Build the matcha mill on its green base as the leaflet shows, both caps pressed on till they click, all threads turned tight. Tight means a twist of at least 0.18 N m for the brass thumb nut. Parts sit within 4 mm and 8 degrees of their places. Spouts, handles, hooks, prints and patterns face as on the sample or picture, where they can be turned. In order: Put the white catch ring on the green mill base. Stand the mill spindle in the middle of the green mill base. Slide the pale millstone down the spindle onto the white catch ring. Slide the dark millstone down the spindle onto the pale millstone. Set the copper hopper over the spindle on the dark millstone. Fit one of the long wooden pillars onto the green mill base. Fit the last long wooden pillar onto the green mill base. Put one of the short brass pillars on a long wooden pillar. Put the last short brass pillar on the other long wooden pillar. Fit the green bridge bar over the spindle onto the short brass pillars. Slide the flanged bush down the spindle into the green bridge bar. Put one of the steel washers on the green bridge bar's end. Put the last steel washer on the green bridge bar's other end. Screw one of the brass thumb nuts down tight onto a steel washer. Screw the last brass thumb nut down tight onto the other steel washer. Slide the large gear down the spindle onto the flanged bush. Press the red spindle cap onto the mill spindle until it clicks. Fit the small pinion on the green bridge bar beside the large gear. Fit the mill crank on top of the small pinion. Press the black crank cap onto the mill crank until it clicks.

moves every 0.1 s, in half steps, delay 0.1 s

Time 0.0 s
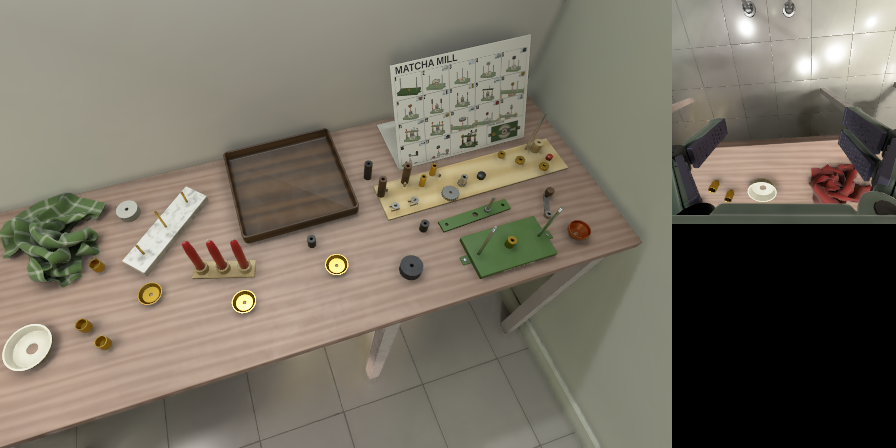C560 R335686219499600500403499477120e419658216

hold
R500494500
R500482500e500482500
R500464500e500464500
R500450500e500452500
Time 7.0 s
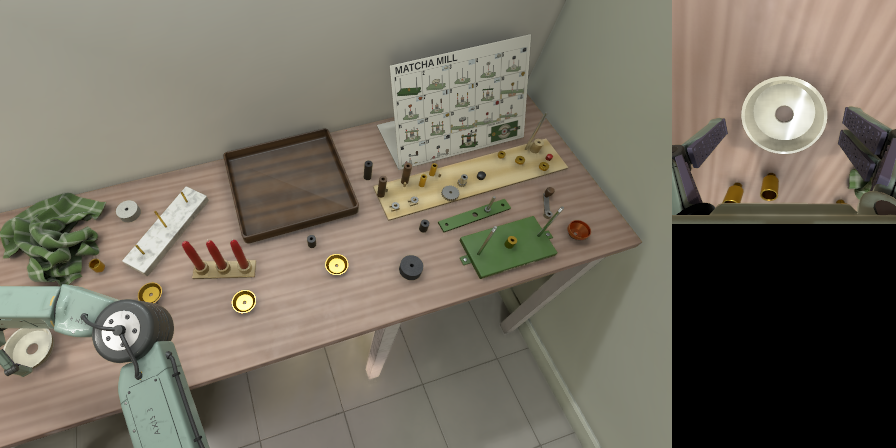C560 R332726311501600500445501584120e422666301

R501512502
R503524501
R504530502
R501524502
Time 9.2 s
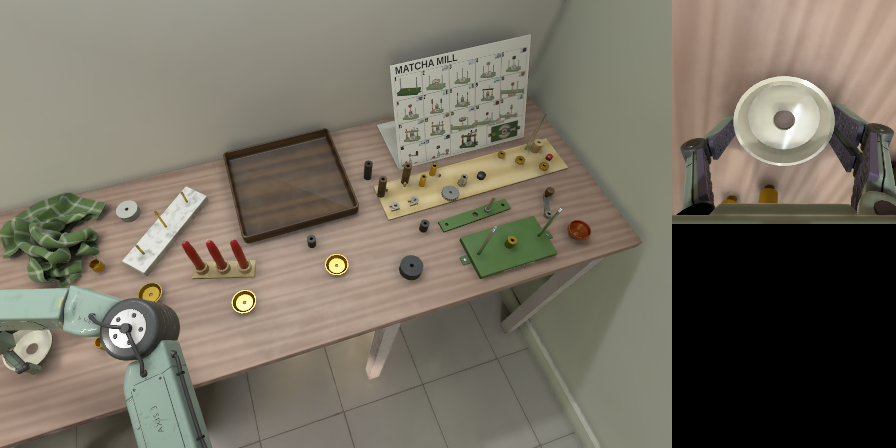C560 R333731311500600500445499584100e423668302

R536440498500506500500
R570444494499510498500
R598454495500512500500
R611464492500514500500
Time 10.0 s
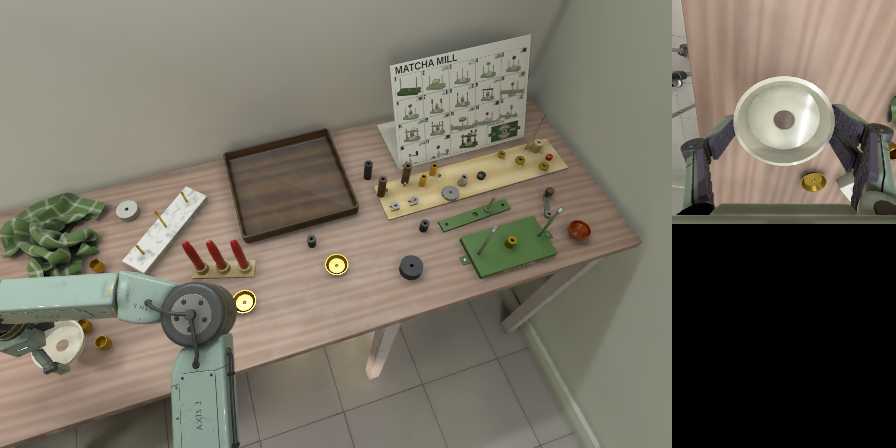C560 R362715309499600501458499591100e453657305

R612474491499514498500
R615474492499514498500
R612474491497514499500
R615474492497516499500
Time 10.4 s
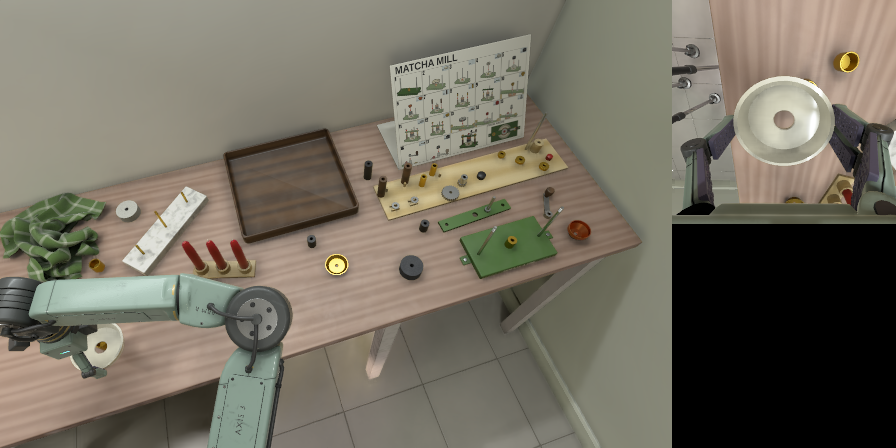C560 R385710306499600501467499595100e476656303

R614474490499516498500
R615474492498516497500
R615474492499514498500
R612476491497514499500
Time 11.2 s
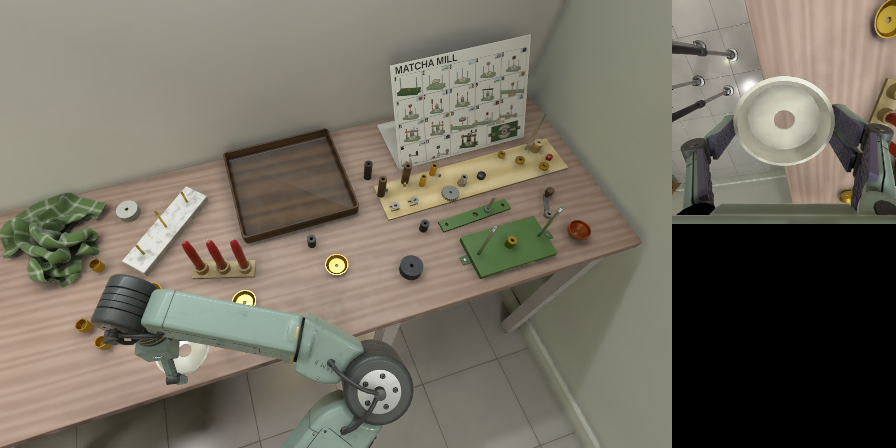C560 R432700302499600501489499599100e518656278

R616474494497516499500
R617476495499516498500e559504402
R614474495499516498500e549484389
R608474491499514498500e537478391
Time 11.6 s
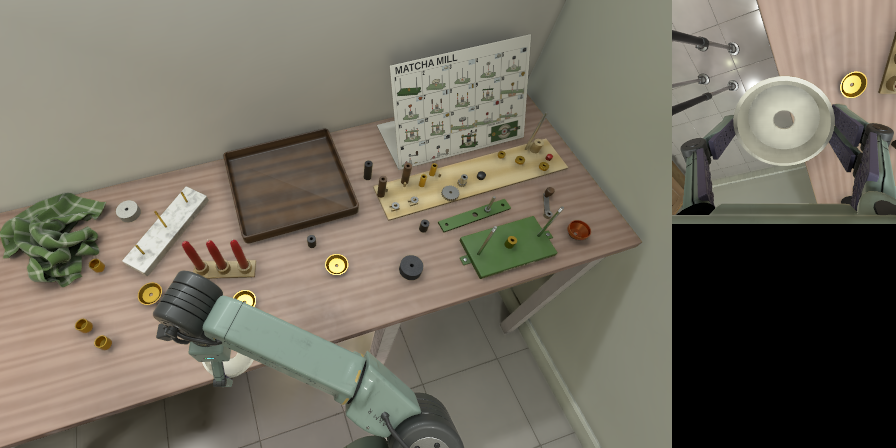C560 R456695301499600500499500600100e532658259

R586478490499510498500e525490419
R560486491499508498500
R529494495
R511498499
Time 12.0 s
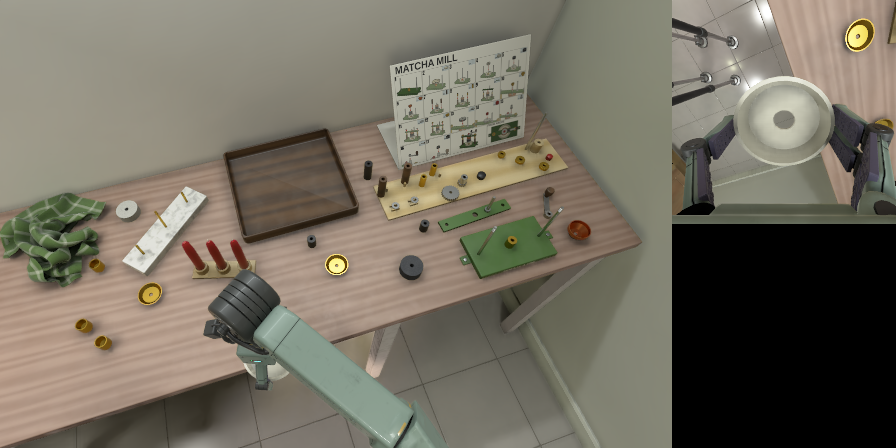C560 R474690298500600499508501600100e538657241

hold
hold
hold
B502498500
B507494500
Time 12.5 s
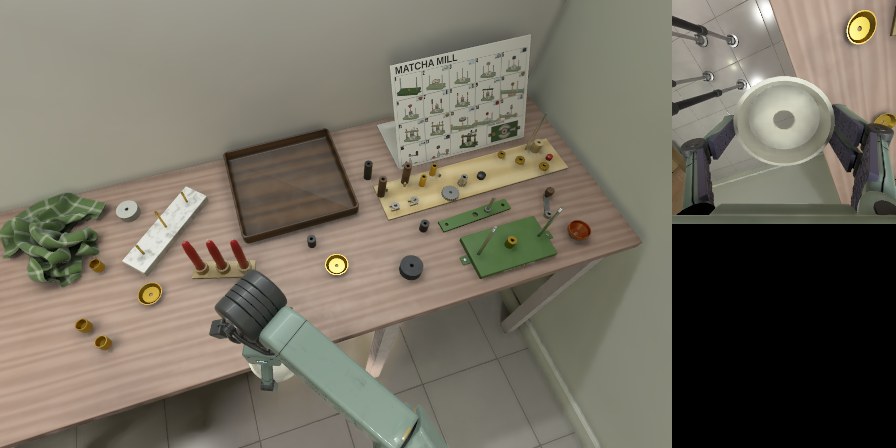C560 R475690298500600499508501600100e538657241

B512489500
B517484500
B522479500
B527474500
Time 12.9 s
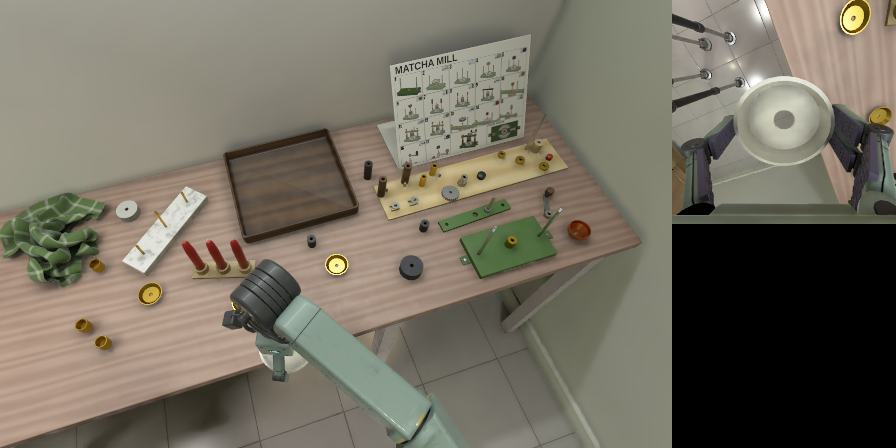C560 R481690303500600499508501600100e543657244

B532470500
B536467500
B539464500
B542461500
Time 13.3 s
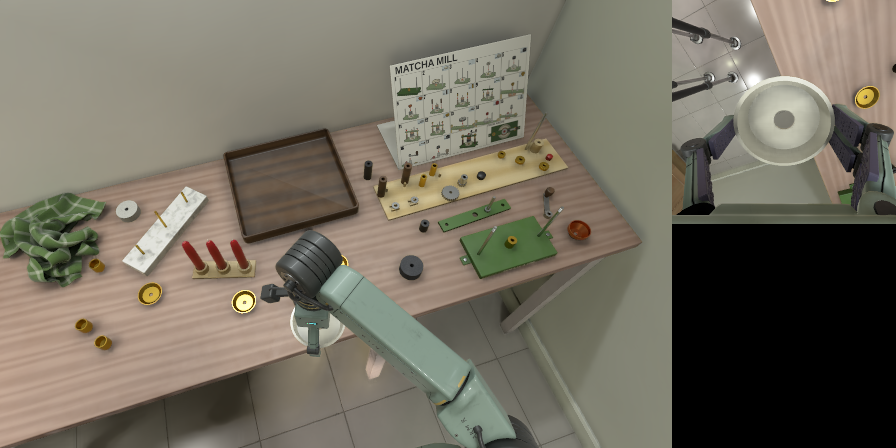C560 R495690314500600499508501600100e556657255

B544459500
B545458500
B548455501
B550454501
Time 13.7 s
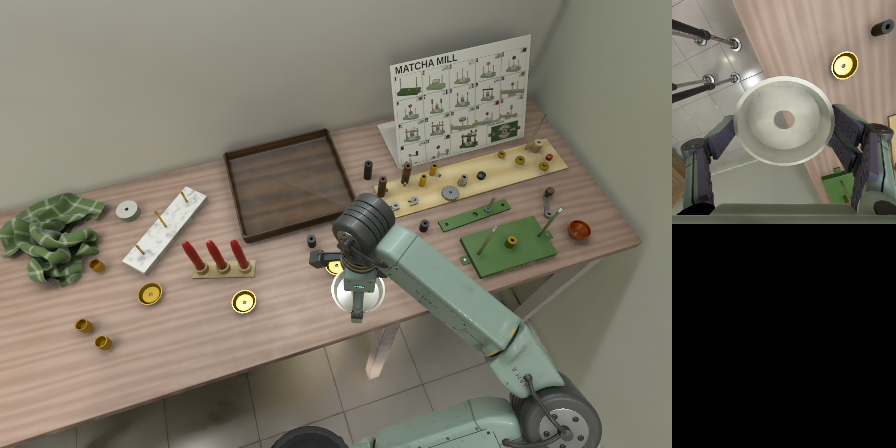C560 R515690330500600499508501600100e576657270

B549454500
B549454500
B548455500
B547456500
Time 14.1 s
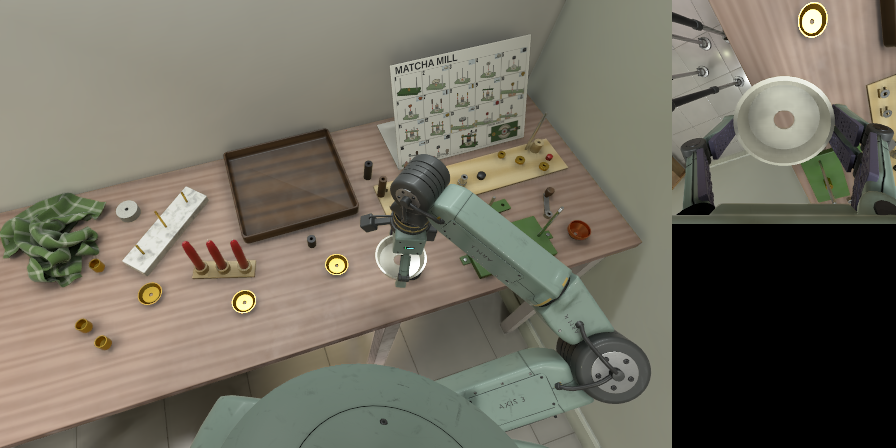C560 R534690345500600499508501600100e597657288

B545458500
B543460500
R500498500 B540463500
B537466500
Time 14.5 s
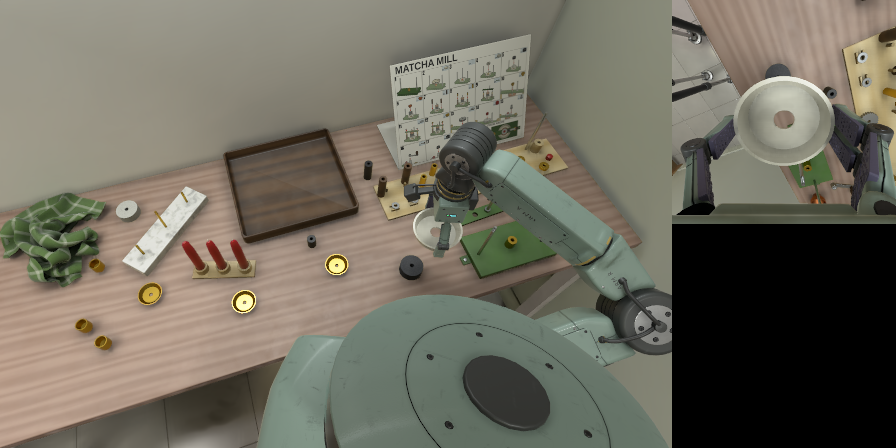C560 R556690363500600499508501600100e617657304

B533470500
B528474500
B523478500
B518482500
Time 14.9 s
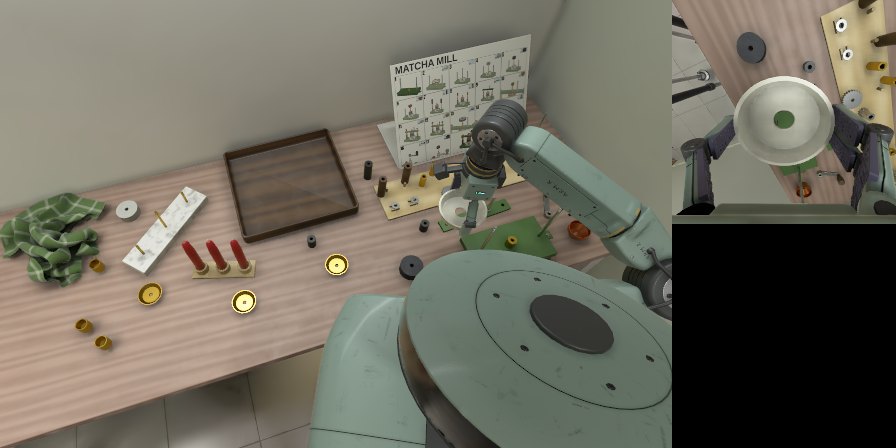C560 R570690374500600499508501600100e632657316

B514487500
B509492500
hold
hold
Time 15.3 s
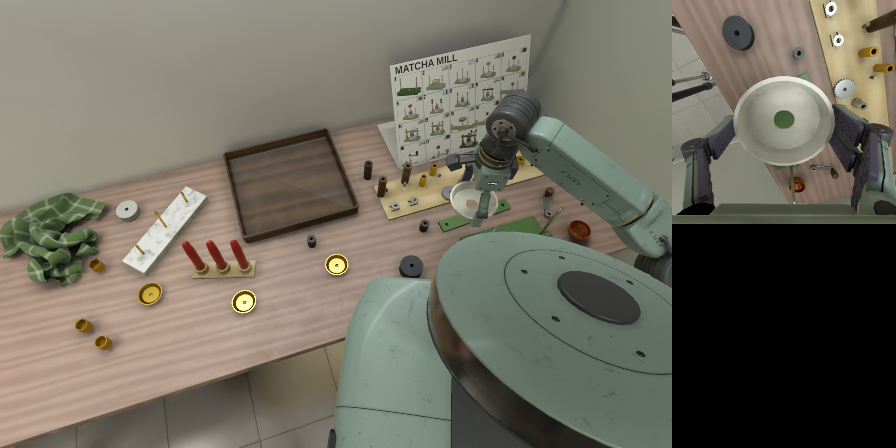C560 R576690379500600499508501600100e639657321

hold
hold
hold
R521498493500502500500e504490470
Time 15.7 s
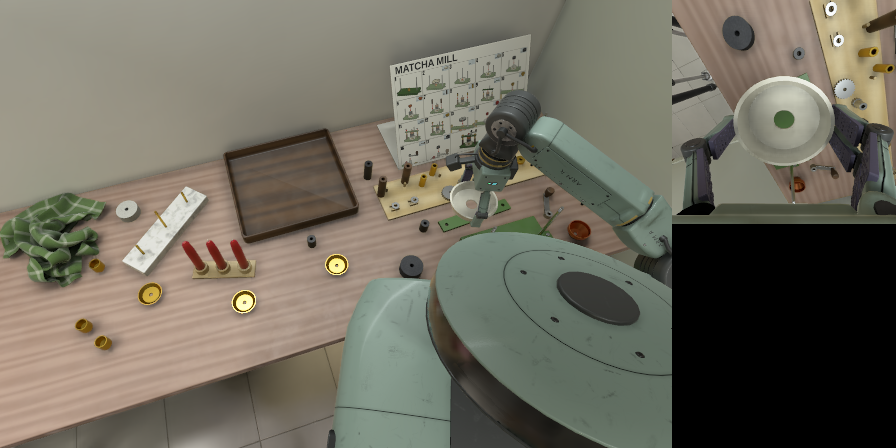C560 R576690379500600499508501600100e639657321

R545498486500506500500e508484438
R574496476500512500500e513498419
R594496472500514500500e512502404
R606496467500516500500e506498393
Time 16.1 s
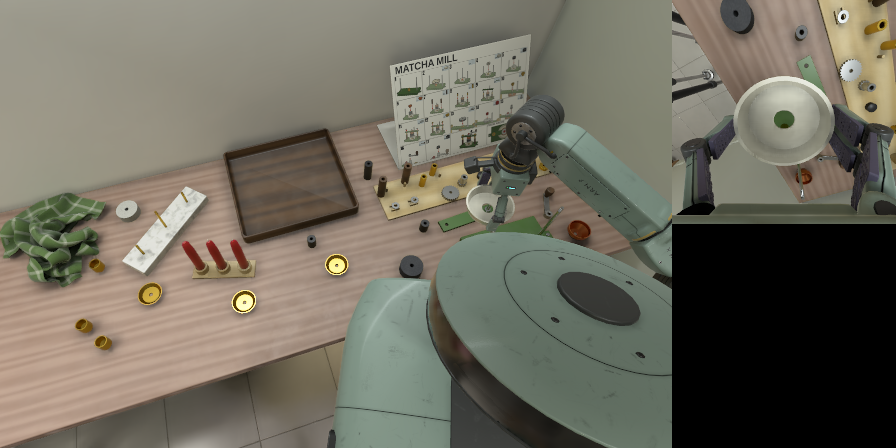C560 R586690375500600499514501599100e640655311

R607496466500516500500e503502400
R606496467500516500500e492494405
R600496470500514500500e488494419
R580496475502512499500
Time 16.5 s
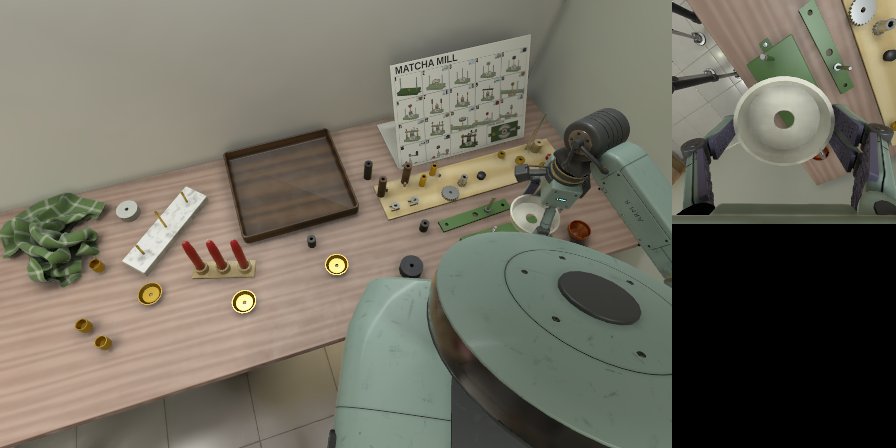C560 R609689368499600500525501597100e641656290

R555498483
R528498493499504498500
hold
R500498500
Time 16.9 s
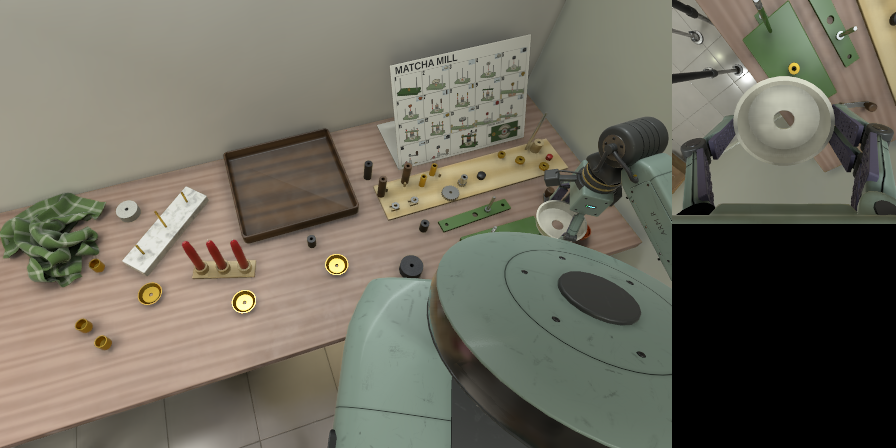C560 R619689365499600500529500596100e640657282

hold
R497500502
R483506514
R466512526
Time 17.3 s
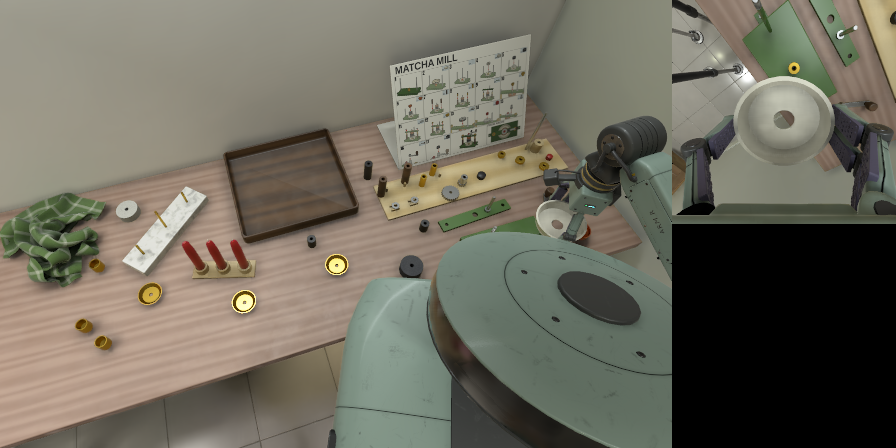C560 R618689365500600500530500596100e639657282

R450524538
R447536540
R465560527502500499500
R487580510
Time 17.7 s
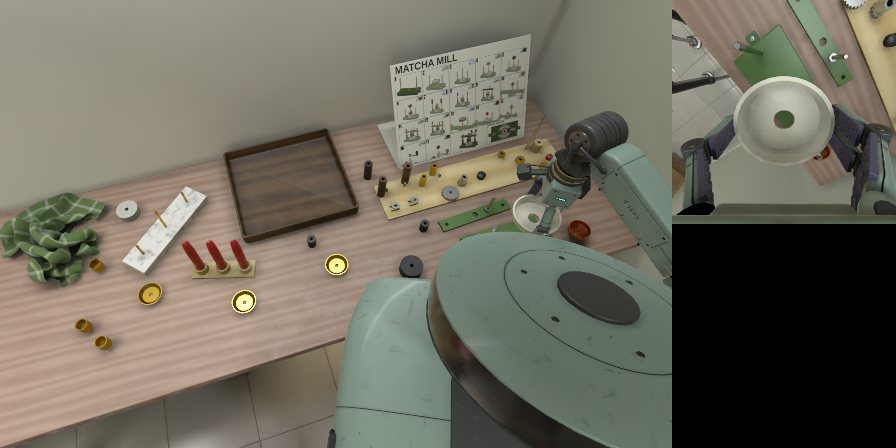C560 R609695373500600499529501596100e640655290

R498592501
R500590500
R499576498e508530493
R499558498
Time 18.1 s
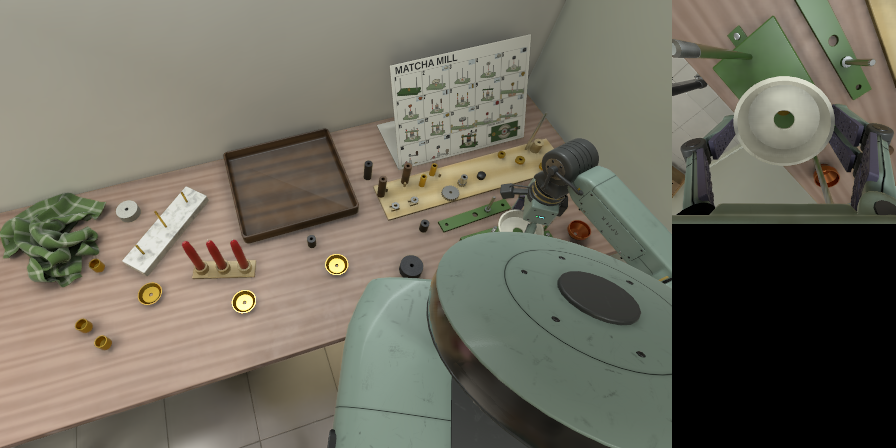C560 R608714373500600500529500596100e643663291

R502536499
R500522500
R500510500
hold
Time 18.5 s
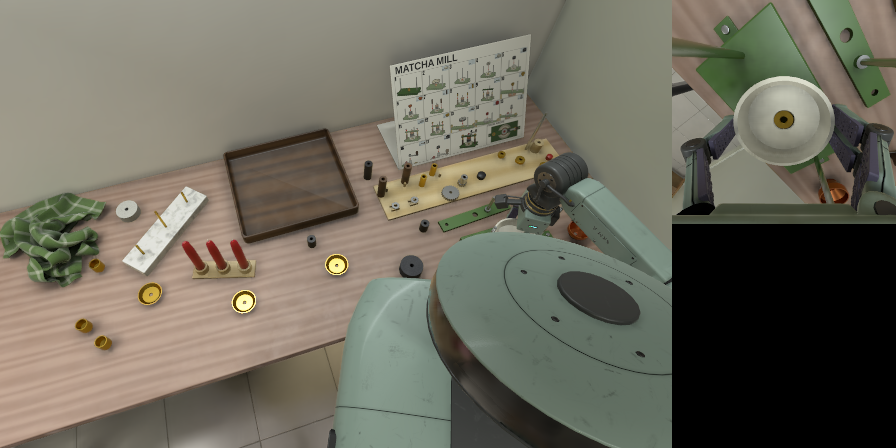C560 R608722373500600500530500596100e644667291

hold
R500512500
R500526500
R500528500
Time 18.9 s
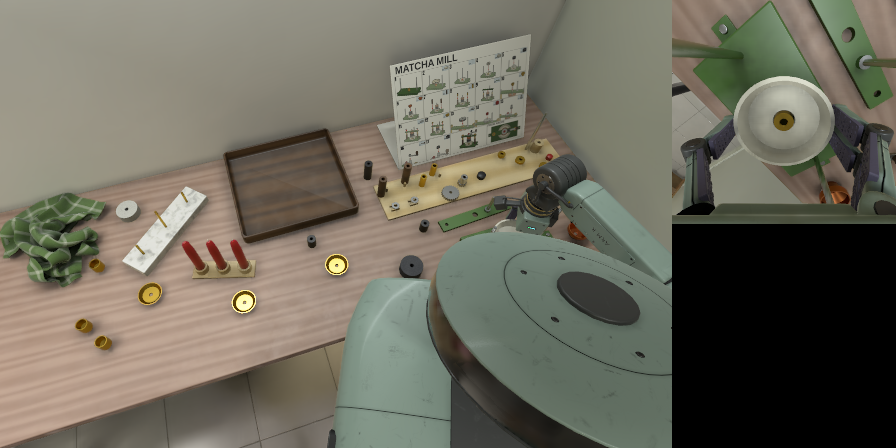C560 R608723373500600500530500596100e644667291

R499518498
R499508498
hold
hold
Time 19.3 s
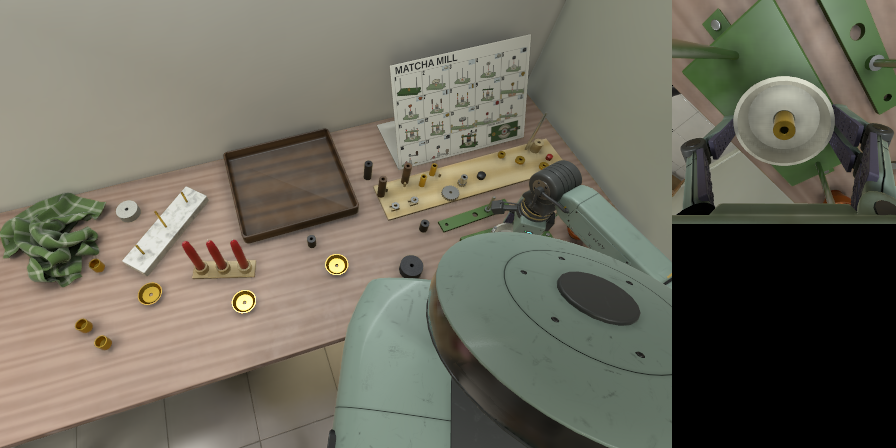C560 R608727373500600500530500596100e645669291

R500502500498500501509
hold
hold
hold
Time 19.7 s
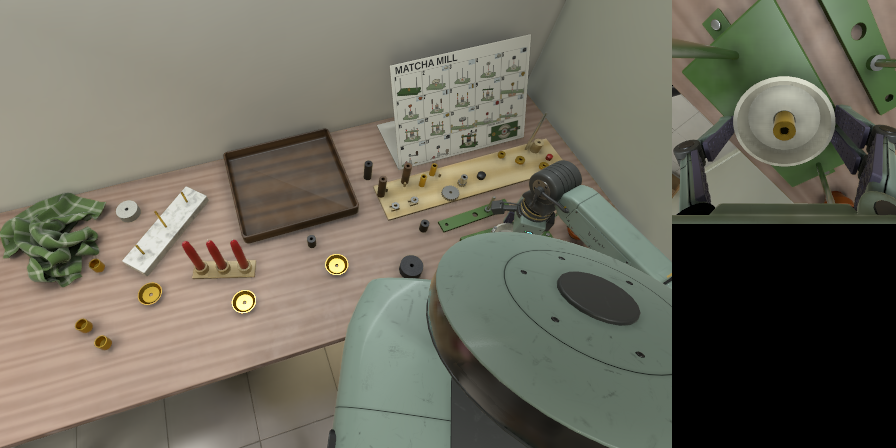C560 R608727373500600500530500596109e645669291

hold
hold
R500480500
R501458502
R505434513502504499500
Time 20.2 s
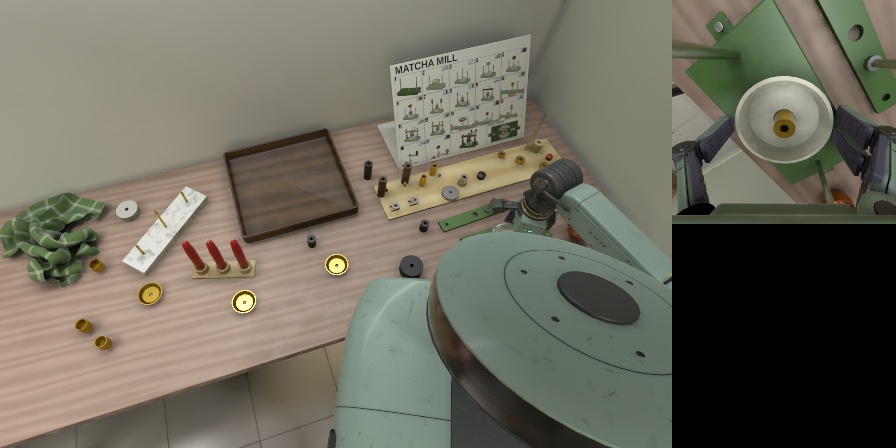C560 R608725373500600500530500596109e644669291

R511424528500508500460
R520434555501518502460
R529456580502526503460
R534466596502532503460
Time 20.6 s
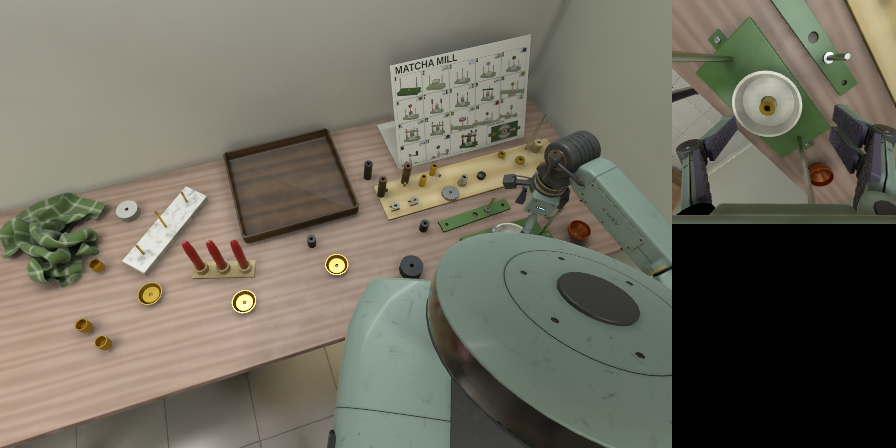C560 R611711381499600501538500593101e643662295

R535468598502532503460
R535466598502532503460
R537466597504532502460
R537468597505532501460
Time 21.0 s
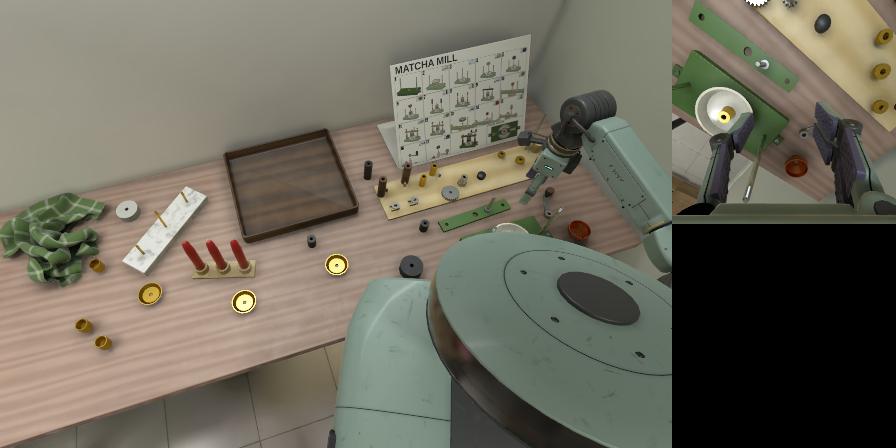C560 R618704401496600502558501582065e641658311

R538468598505532501467
R536468595505530501500
R534468596505530501500
R535466598505532501500
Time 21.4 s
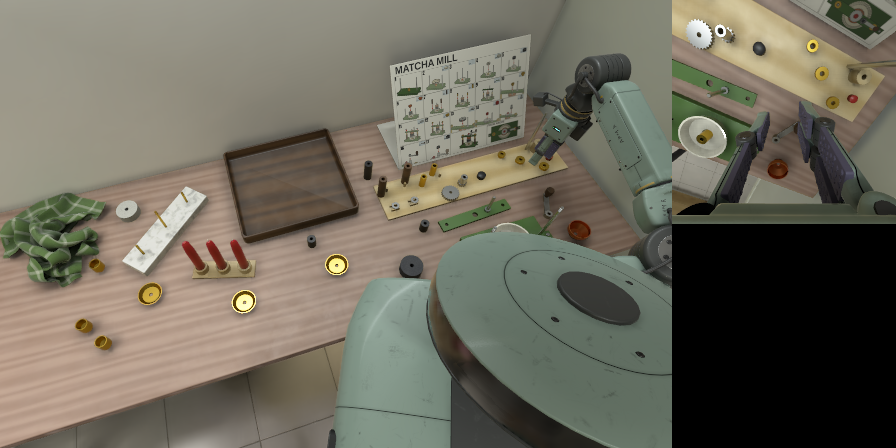C560 R626697420495600505574501567029e637655327

R536466599504532500500
R536470595504532500500
R533474590504530500500
R528482574504524500500
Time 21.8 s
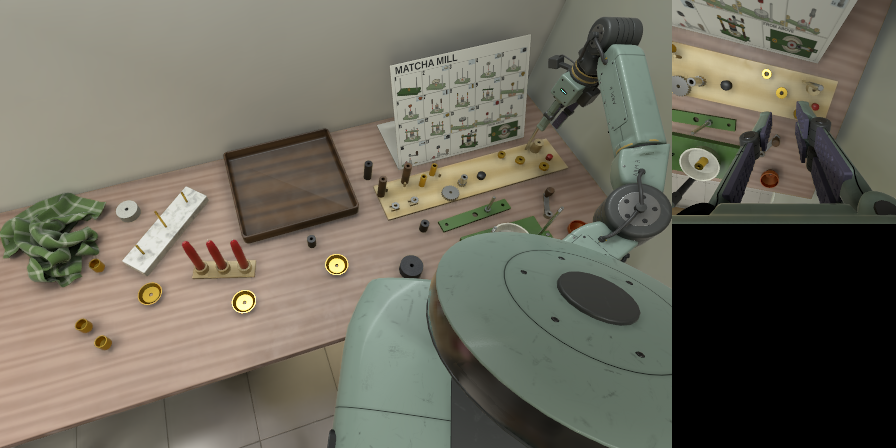C560 R633690440494599508587501548028e627654346

R520490551503516498500
R513496527
hold
hold
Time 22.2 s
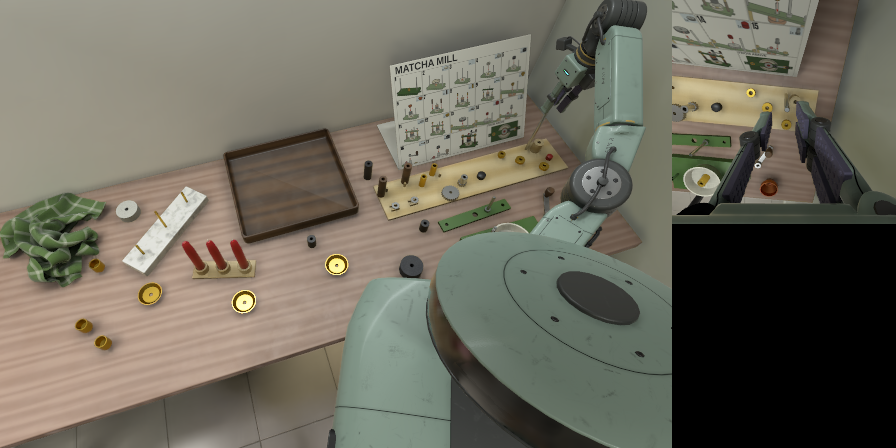C560 R637688449495599510592501540028e617655360

R503500501502502499500
hold
hold
R501516502
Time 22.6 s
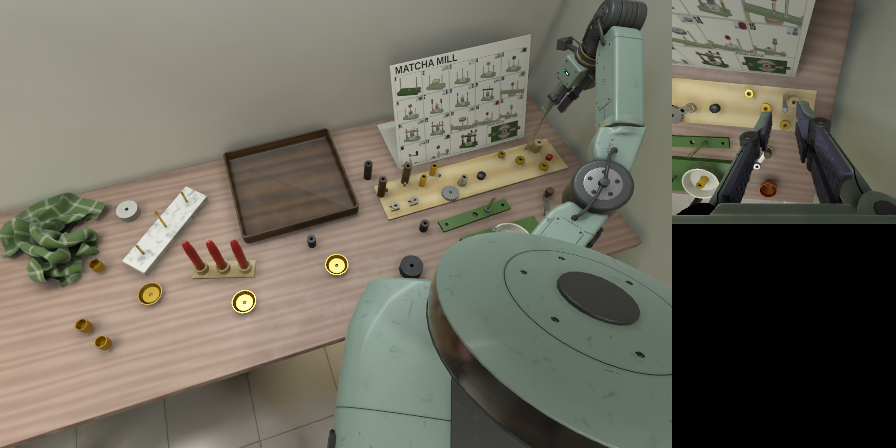C560 R637688449496599511592500539028e617655360

R502536503
R502558503
R502570503
R502574499
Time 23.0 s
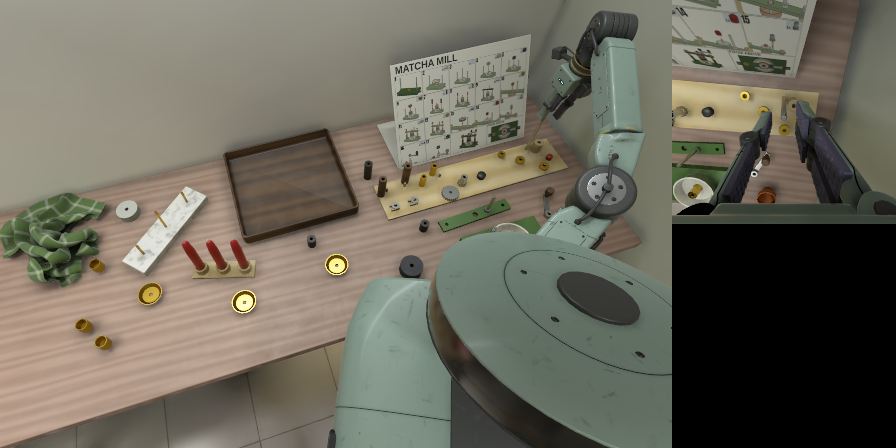C560 R637697450496599511592500539028e620658358

R500572500
R500560500
R500548500
R502534499
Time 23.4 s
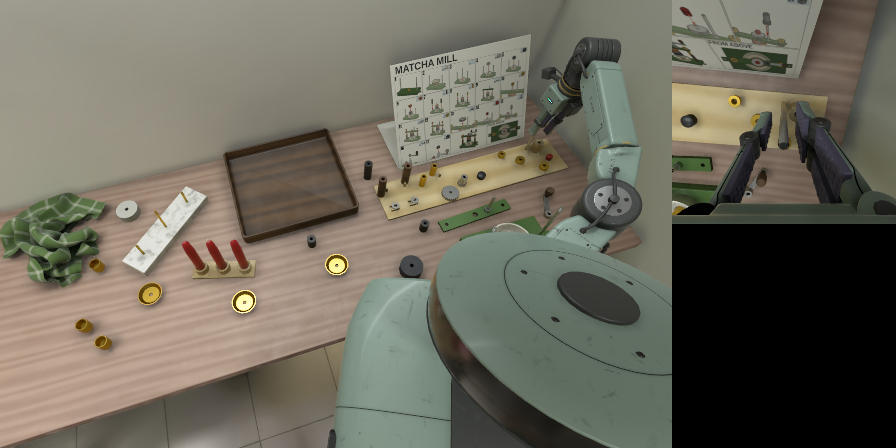C560 R637711450496599511592500539028e625664356

R500522500
R500512500
hold
hold
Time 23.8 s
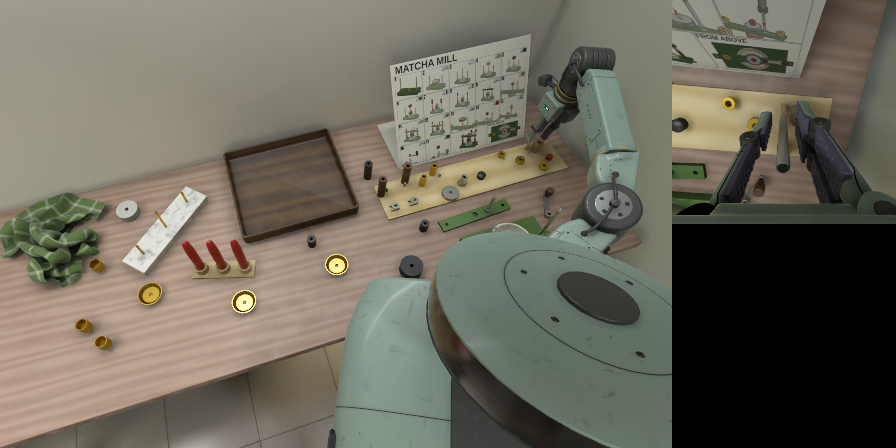C560 R638715450496599511592500539028e626667355

R500500500501498502472
hold
R500500500500500500500
hold
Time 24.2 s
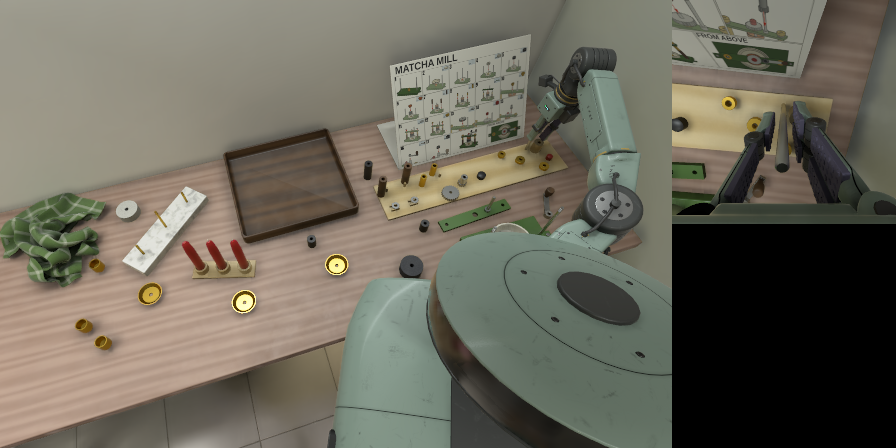C560 R638715450495599511592500540017e626667355

hold
hold
hold
hold
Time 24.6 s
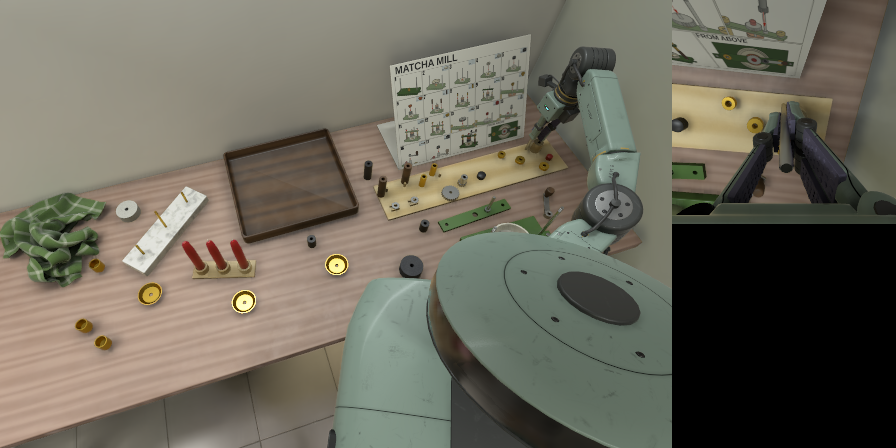C560 R638715450495599511592500539007e626667355

hold
hold
R500480500
R500458500
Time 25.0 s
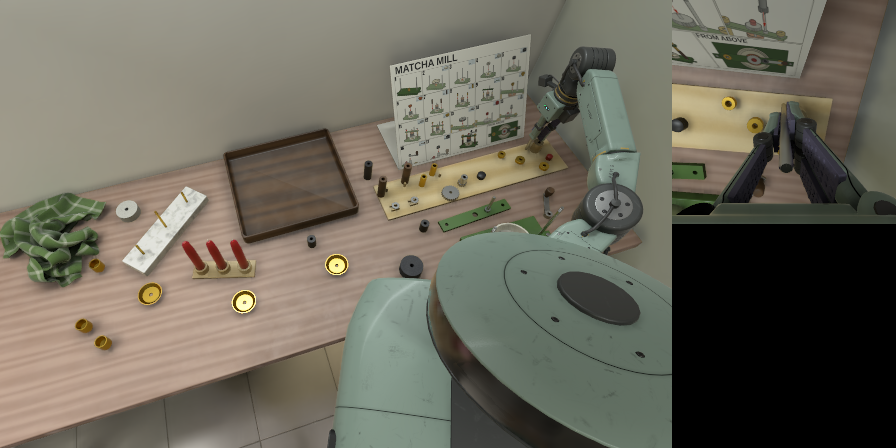C560 R638715450495599511592500539006e626667355

R499430494
R495420482
R484440452500496500500
R471474420500494500500
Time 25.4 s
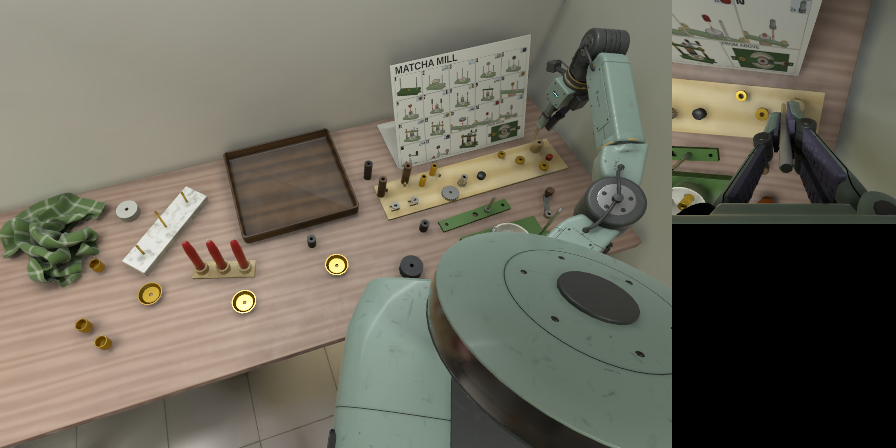C560 R637701448495599512592500540006e624661355

R466500400498494501500
R464502396499494503500
R465504398499494503500
R464504396498494501500
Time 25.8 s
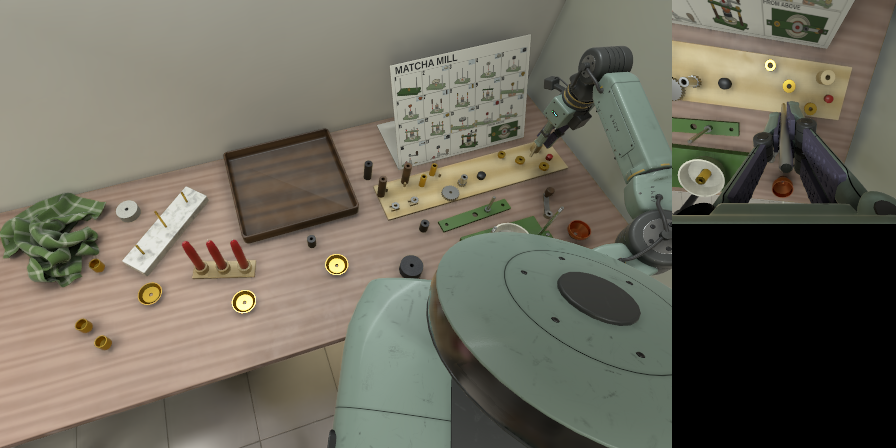C560 R630700428496599512590499544006e634657335

R464502396497494502500
R463502399497492502500
R465504398498492504500e513492410
R465504398499494503500
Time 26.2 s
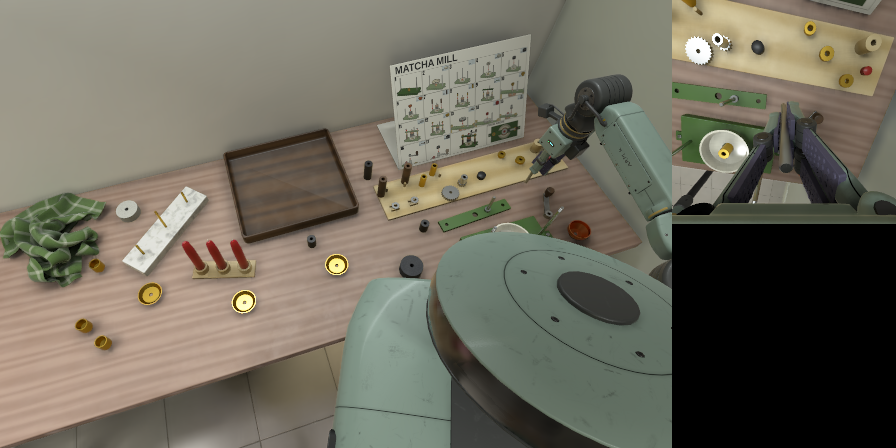C560 R623700410495599512588499547006e640655315

R464502396498494501500
R463502399498494501500
R464502401498494501500
R466502404498494501500
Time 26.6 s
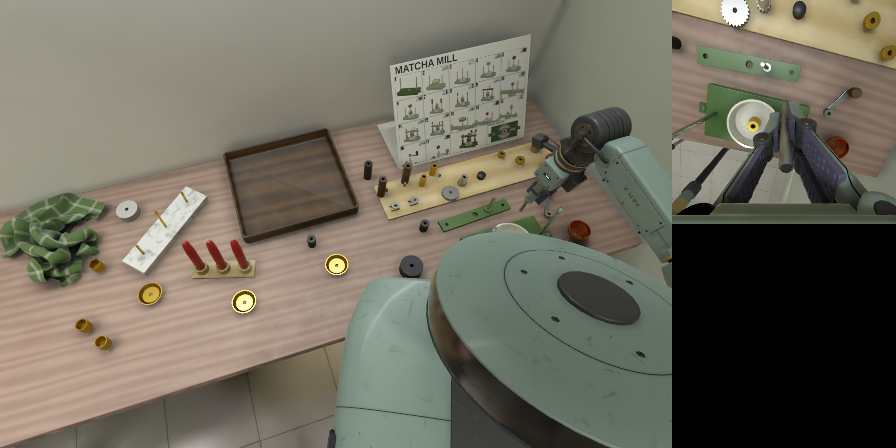C560 R614700387495599511586499552006e640654296

R473502424497494502500
R482502448498496504500
R490502474
R497500490
